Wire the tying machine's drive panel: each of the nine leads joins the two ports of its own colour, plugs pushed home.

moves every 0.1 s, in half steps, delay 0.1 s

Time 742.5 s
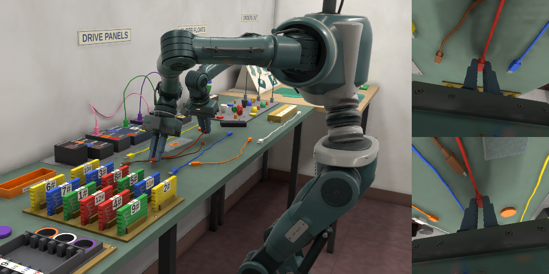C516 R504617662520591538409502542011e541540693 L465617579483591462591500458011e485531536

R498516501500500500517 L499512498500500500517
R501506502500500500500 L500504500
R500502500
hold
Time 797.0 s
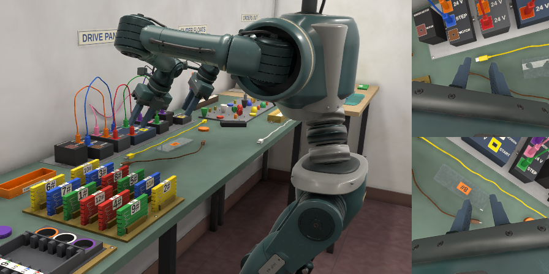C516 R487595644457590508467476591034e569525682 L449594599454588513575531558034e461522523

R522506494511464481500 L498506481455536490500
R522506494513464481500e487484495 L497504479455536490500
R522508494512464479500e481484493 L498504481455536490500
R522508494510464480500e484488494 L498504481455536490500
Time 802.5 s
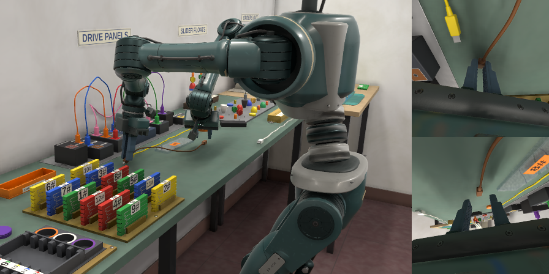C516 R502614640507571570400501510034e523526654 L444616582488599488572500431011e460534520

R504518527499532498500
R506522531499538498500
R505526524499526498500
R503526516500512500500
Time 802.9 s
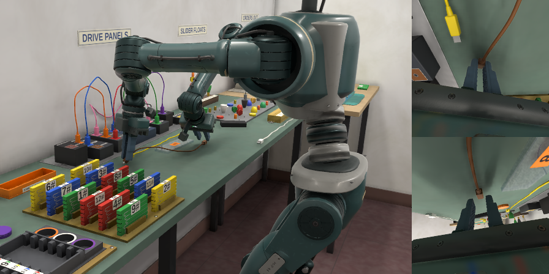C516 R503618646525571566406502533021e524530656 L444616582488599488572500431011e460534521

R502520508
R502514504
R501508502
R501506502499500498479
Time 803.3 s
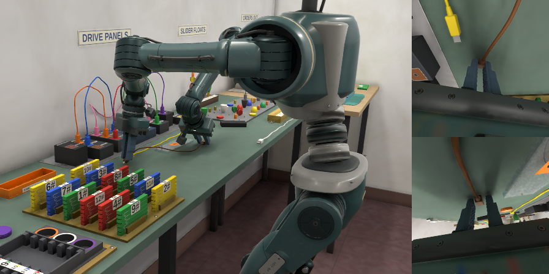C516 R504621648526571566406502535021e525533656 L444616582488599488572500431011e460534521

R501506502499500498500
hold
hold
hold
hold
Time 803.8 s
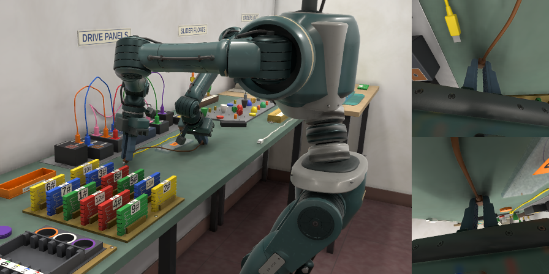C516 R503621648526570566406502535011e524533656 L444616582488599488572500431011e460534521

R505496497498502501500 L502490504503496501500
R504482494497504504500 L504478505505490502500
R496458491496508511500 L506460508510482502500
R490440485493514517500e517456516 L505444511516476501500
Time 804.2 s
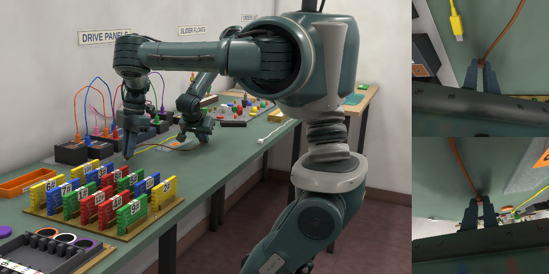C516 R504618647526572564407500537011e525532657 L445613583488599490575503434011e460533520

R481428478491520522500e520446519 L498430514521468503500
R469422473488524530500e522452518 L490426511524460504500
R455422466486530536500e520456515 L482432509527454505500
R442426463484534541500 L472440507529452506500
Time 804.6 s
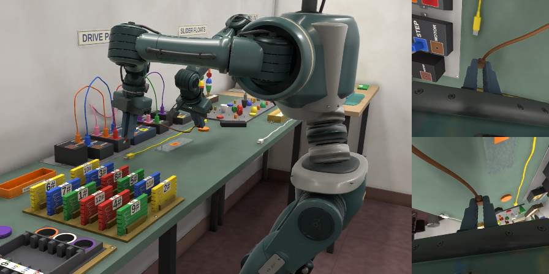C516 R498603642520581555416486552011e529522661 L444598586486599503590514458011e458527513

R434446465483534544500 L462464500529454506500
R430464469481536544500 L455480495529454504500
R426480471481536544500 L454492491529454504500e500502458
R424488472483534544500 L451496490529454506500e501504460
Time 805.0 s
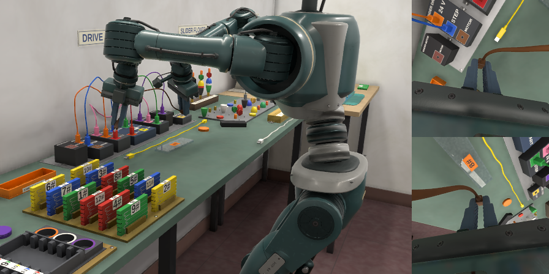C516 R484592635505592540441471575011e532517662 L435590585478596519597523496011e458524504

R424490470483534544500 L451498490529452506500e502508462
R424490470482536546500 L451498490529452506500
R424492472482536546500 L450496488529452506500
R425490474481536544500 L449494491529454506500
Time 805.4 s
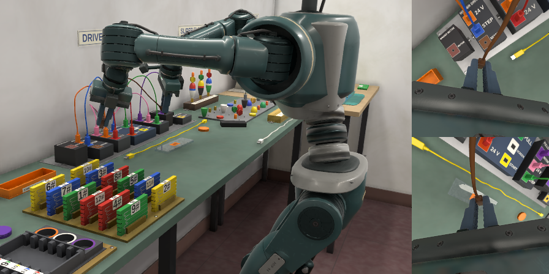C516 R467590628482594530474467591011e530519661 L424589583466589530591523535011e458526496

R424490472481536544500e485512487 L451496490529454506500
R424490472484536545500e483508484 L450496488529452506500
R424490472484534545500 L451498490529452506500
R427492473481534544500 L452500492529454506500
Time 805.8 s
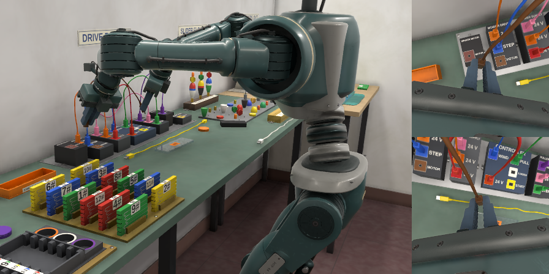C516 R450588622459587526510476597011e527521658 L413588580451580534571515569011e458529491

R434504478482534542500 L459512493527458505500
R447518486485530538500 L465526497522462505500
R464534495490522529500 L478538500517472503500e500526513
R481544502492516520500 L488540503511482504500
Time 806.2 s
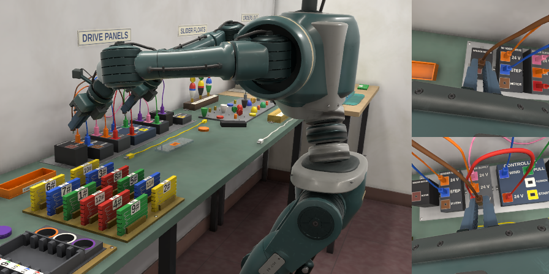C516 R437589618441575528537495593011e522528653 L405592579438572531547502588011e459536492

R493536503496508511500 L496532502505492502500
R498520501e498508496 L500518500
R500510500e499500498 L500508500
Re500498500
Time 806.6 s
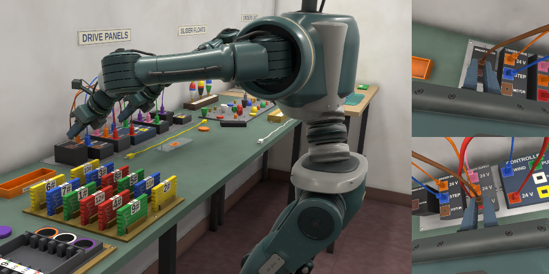C516 R435596619437572529542499591011e521534652 L404598580436571530542499591011e459539494

hold
hold
hold
hold
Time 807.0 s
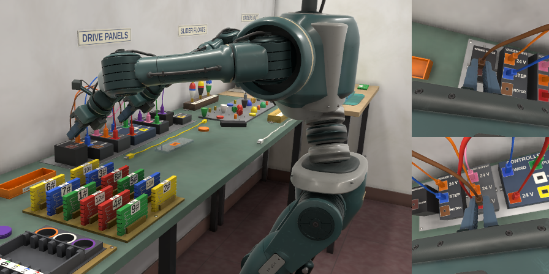C516 R435596619437572529542499591011e521534652 L404598580436571530542499591011e459540494

L501504497
L500510496
L500514496
L501516497
L502518499
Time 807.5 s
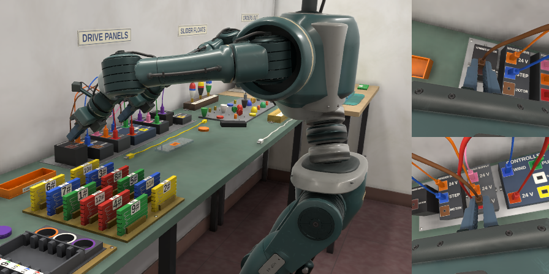C516 R435596619437572529542499591011e521534652 L404600579436571530542499591011e459541494

L500518500
L500526500498500496500
L502536499497500495500
L502540499497500495500
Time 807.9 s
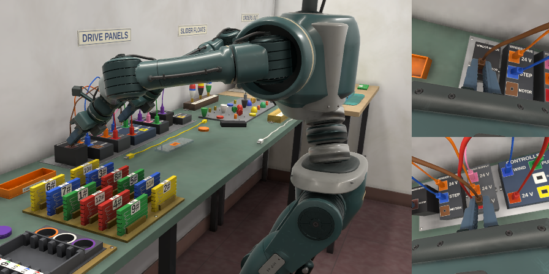C516 R436596619437572529542499591011e521534652 L404603579436571530542499591011e459543494

L502544499497500493500
L502546499
hold
hold
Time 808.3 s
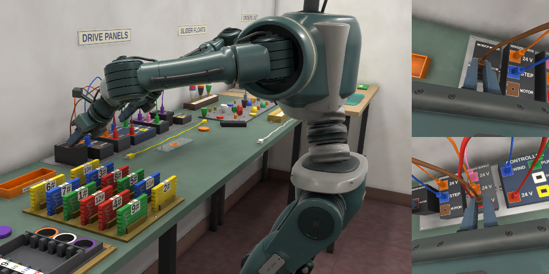C516 R436596618437572530542499591011e521534652 L404603579435570530542499591011e459544494

L502542499
L502526499497500493500
L502508499498500496500
L502504499e499494503
R500498500 Le499490503
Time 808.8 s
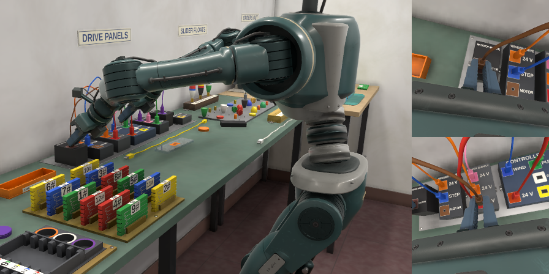C516 R435596619437572529542499591011e521534652 L404603579435570530541499591011e459544494

hold
hold
L503516501
L503528501497500495500
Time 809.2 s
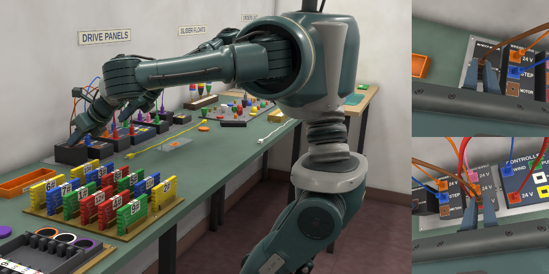C516 R435596619437572529542499591011e521534652 L404603579436570530542499591011e459542494

L502540499497500493500
L502552499496500491500
L502554499495500489500
hold
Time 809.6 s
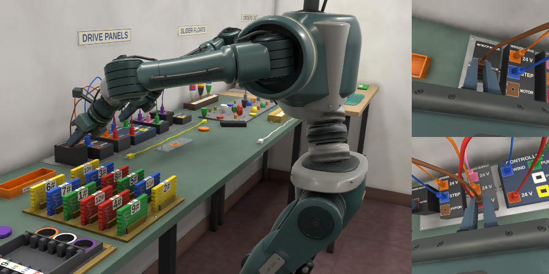C516 R436596618437572530542499591011e521534652 L404603579435570530541499591011e459543495

hold
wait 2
L502550499495502489500
L502530499497502493500
L502510499498502496500
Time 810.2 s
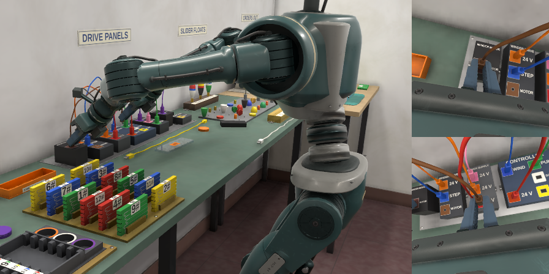C516 R436596618437572530542499591011e521534652 L404603579435570530541499591011e459543495

L502504499
hold
L503504501499500498500
hold
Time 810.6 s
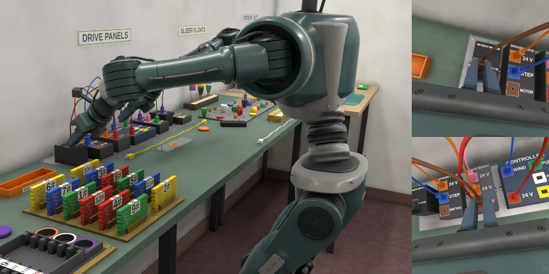C516 R435596619437572529542499591011e521534652 L404603579436570530542499591011e459543494

hold
L502504499499500498517
hold
hold
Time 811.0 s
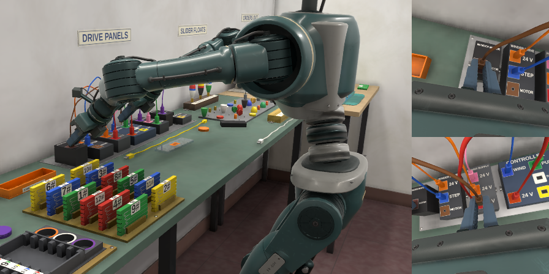C516 R435596619437572529542499591011e521534652 L404604579436570530542499591015e459543494

hold
L501498502
L506492499
L514484493
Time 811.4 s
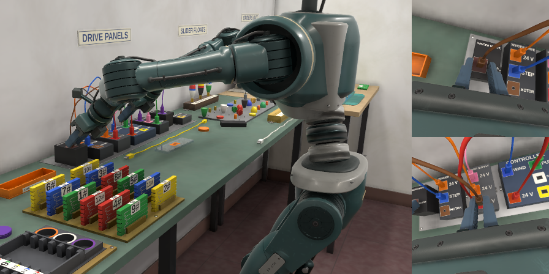C516 R435596619437572529542499591011e521534652 L404604579436571530542499591028e459543494

L526468485e500478473
R499500498 L539454479e501470469
R496502491 L549444477
R489502481 L554440474
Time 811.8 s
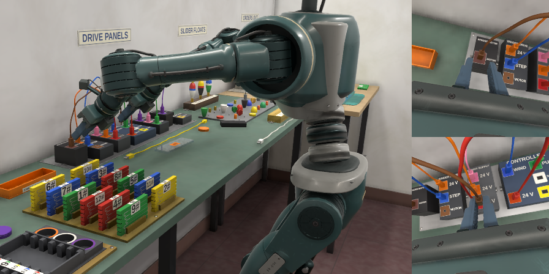C516 R435596618437572529542499591011e521534652 L411596575436571530542499591028e459539489

R477504462 L551440467
R468506447 L543442460
R462508434 L530450446
R461510432501500502500e465512428 L515460433
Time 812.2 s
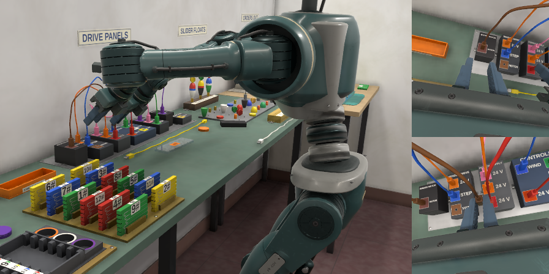C516 R430597609437572530542499591011e517536645 L422583568436571530542499591028e461534479

R463512438 L502470421e533480424
R470514446 L496480418e540484421
R480522463 L493484421e543490428
R489526481 L493488430
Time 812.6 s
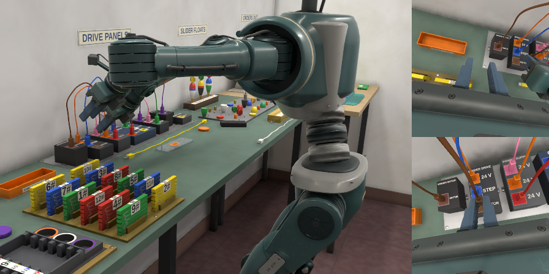C516 R422600596437572530542499591011e510539630 L423577551436571530542499591028e468530463

R495522494 L495492449
R499516498 L496496469
L498498486
hold
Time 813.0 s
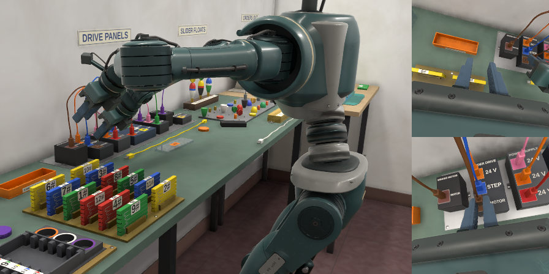C516 R421604595437571530542499591011e510542625 L422575541436571530542499591028e476529453

hold
R499506503
R499512503
R500516500
R500516500
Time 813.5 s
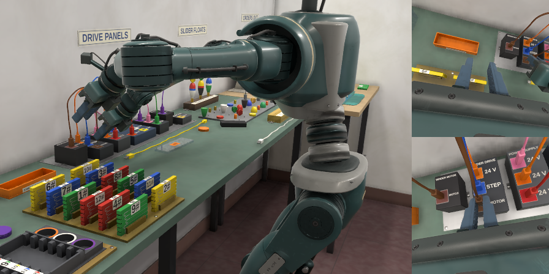C516 R421606595437571530542499591011e510543625 L422575541436571530542499591028e476529452

R500516500
R500518500
R500526500498500496500
R501538502
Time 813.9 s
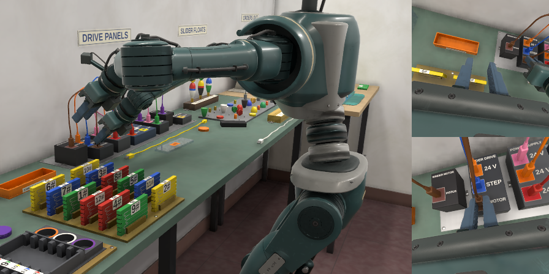C516 R421609595436571530542499591011e510545624 L422575541436571530542499591028e476529452

R501540502499500494500
R501544502498500492500
R501546502
R502546504495500489500
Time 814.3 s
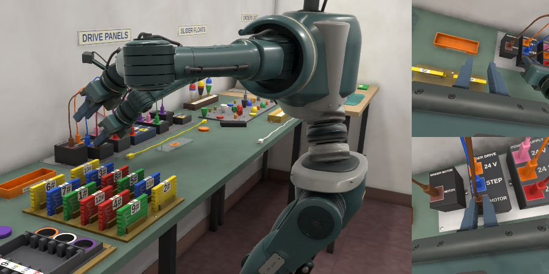C516 R421610595436571531542499591011e510547623 L422575540436570530542499591028e476529452

R502546504495500489500
R501542502
R501526502497500493500
R501508502498500496500
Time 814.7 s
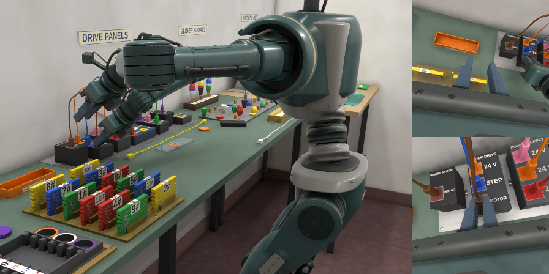C516 R421610595436570531542499591011e510547623 L422575540436570530542499591028e476529452

R501504502
Re496492497
hold
hold
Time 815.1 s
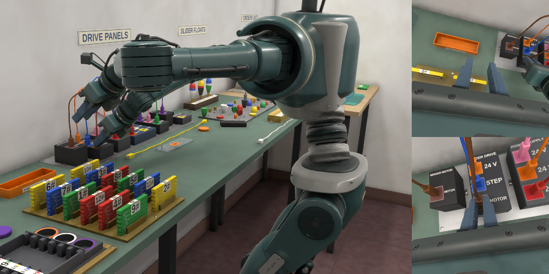C516 R421610595437571530542499591011e510546624 L422575541436571530542499591028e476529452

R501504502499500498517
hold
hold
hold
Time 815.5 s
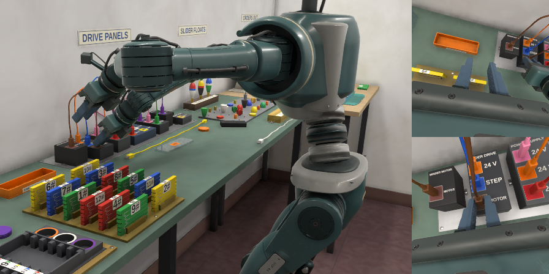C516 R421611595437572530542499591021e510545624 L422575541436571530542499591028e476529452

R502498499
R507492497
R516480492
R532464484
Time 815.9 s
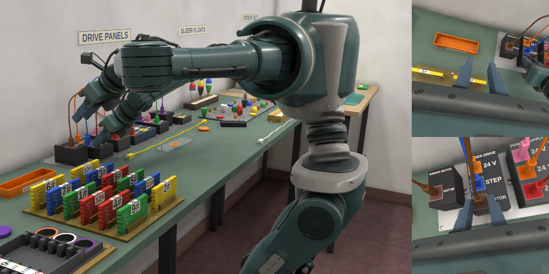C516 R422610595437572530542499591028e510545624 L422575541436571530542499591028e476529452

R547448478
R559440474
R566440471e501460521
R567448468
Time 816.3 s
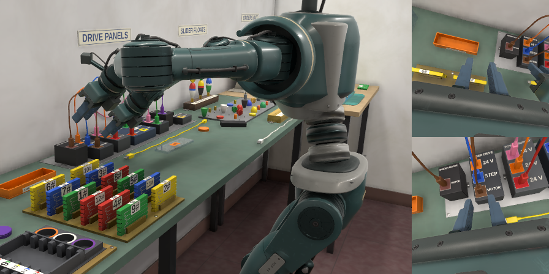C516 R431600591437572530542499591028e511539630 L422575541436571530542499591028e476529452

R564458472
R548470479
R529480486
R513492494
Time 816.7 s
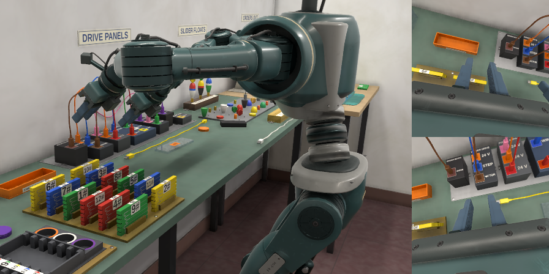C516 R444590585437572530542499591028e511533634 L422575541436571530542499591028e476529452

R504500498502500499500
R500502500
hold
R500500500
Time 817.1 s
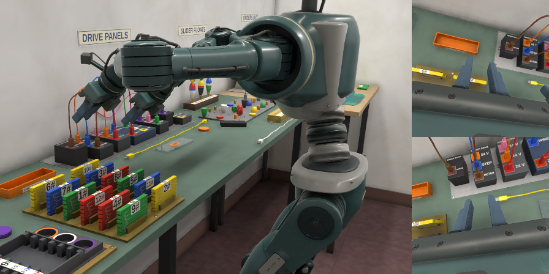C516 R446589584437572530542498591028e511533633 L422575541436571530542499591028e476529452

B500498500
B500495500
B500492500
B501490500
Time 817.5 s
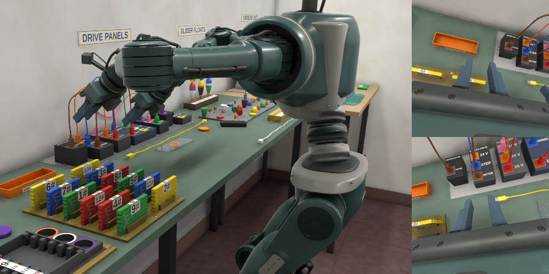C516 R446589585437572530542498591028e512533634 L422575542436571530542499591028e476529453

B501487500
B501484500
B501480500
B501478500
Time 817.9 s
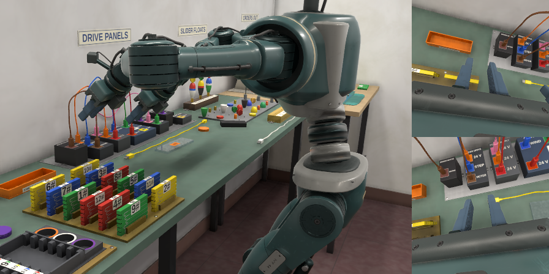C516 R448589591437572530542498591028e514533639 L424575547436571530542499591028e478529458

B502476500
B502473500
B502471500
L501500502 B502469500
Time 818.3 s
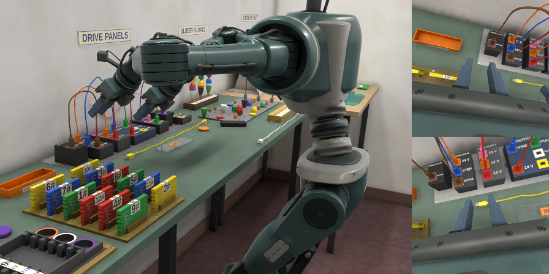C516 R452589601437572530542498591028e517533649 L428575558436571530542499591028e482529468

B502467500
B502466500
B502464500
B502463499
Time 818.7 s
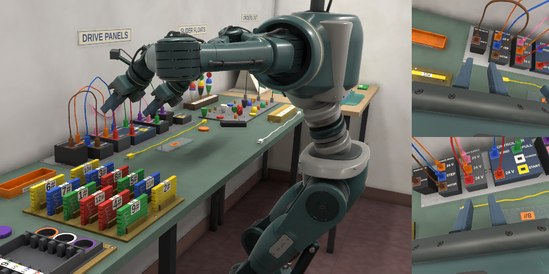C516 R458589615437572530542498591028e523533662 L434575572436571530542499591028e487529482

B502462499
B502462500
B502461500
B502461500
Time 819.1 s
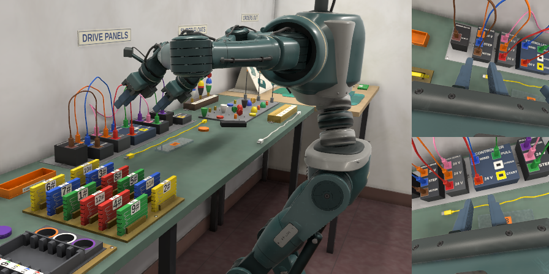C516 R464589630437572530542498591028e529533678 L440575587436571530542499591028e493529497

B503461500
B503461500
B502461500
B502462500
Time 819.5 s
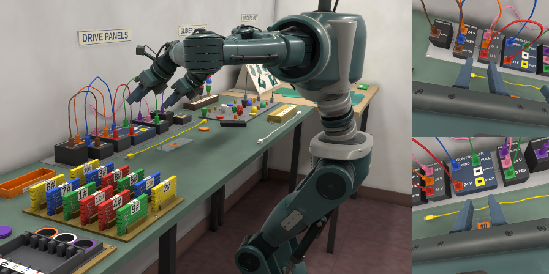C516 R470589646437572530542498591028e535533694 L446575603436571530542499591028e500529513

B502463500
B502465500
B502467500
B502468500
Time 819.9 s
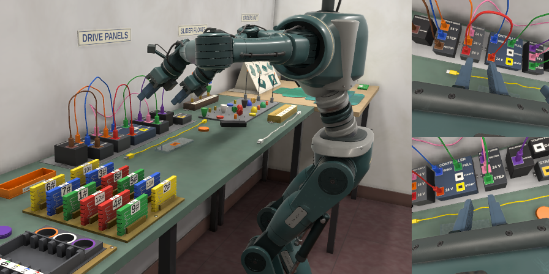C516 R477589661437572530542498591028e542533709 L452575618436571530542499591028e506529528

B502469500
B502472500
B501474500
B501476500
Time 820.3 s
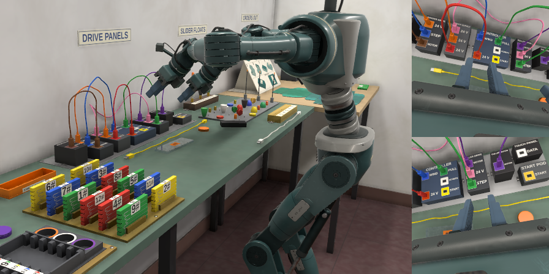C516 R481589673437572530542498591028e546533721 L457575630436571530542499591028e511529541

B501479500
B501482499
B501485499
B501488500
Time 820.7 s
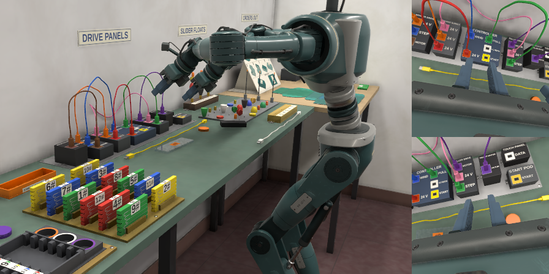C516 R485589682437572530542498591028e550533730 L461575639436571530542499591028e514529549

B501490501
B500493500
hold
hold
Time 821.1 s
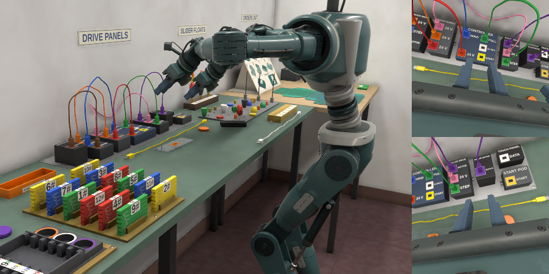C516 R486589685437572530542498591028e552533734 L462575642436571530542499591028e516529554

hold
hold
hold
R510500506501496497506 L514504502495504498506
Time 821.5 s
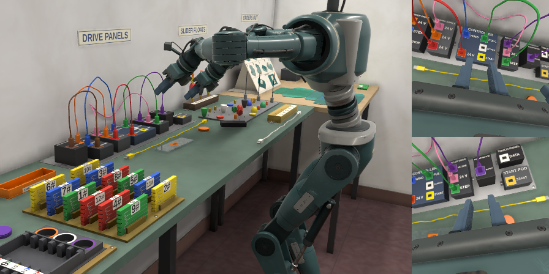C516 R486589685437572530542498591028e552533734 L462575642436571530542499591028e516529554

R523502516502492495500 L532508507487510495500
R541504529504484489500 L560512513476518492500
R557506541506476484500 L582518518465526488500
R571506550508472479500 L594522519459532484500
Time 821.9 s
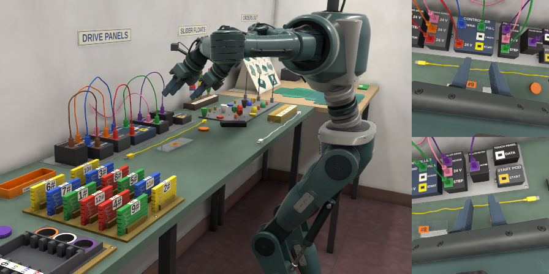C516 R493590689439575526534494594028e554532740 L472578644442577527551509586034e515529555

R577508554508468476500 L598522519456532483500
R580508557508466476500e556470575 L598522519455532484500e459478571
R580508557508466474500e561466571 L596522520456534486500e458476580
R582508556508466474500e568472567 L594522519457534485500
